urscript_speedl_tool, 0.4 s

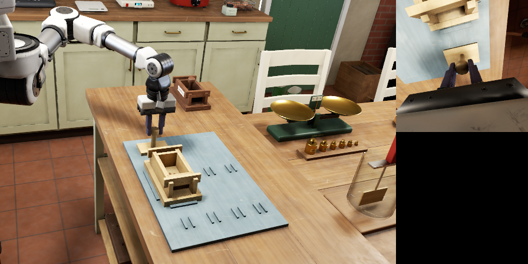R -62 663 1121, 0 100 0, -92 0 -39, 28. Base. Camera 748, 6 50 86, 99 -12 0

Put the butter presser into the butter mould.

speedl(in_tool([0.003, 0.001, -0.037, 0.00, 0.00, -0.02]), a=5)
rq_move(255)
set_base([0.000, 0.000, 0.000])
